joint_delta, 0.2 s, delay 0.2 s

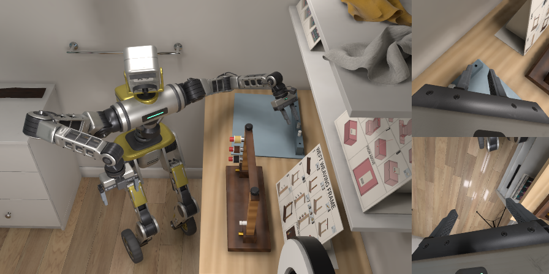R joints -24 129 35 113 -55 81 -140, 376 -275 272, 0 0 -100, 0 100 0, 110. L joints 136 127 -107 107 -103 76 -23, 314 601 189, 65 11 -75, -2 -99 -16, 36. Torso joints 386. Base. Camera 1340 -509 1437, -62 38 -68, 53 85 0

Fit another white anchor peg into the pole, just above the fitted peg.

L534502431344524430471500 B500500500
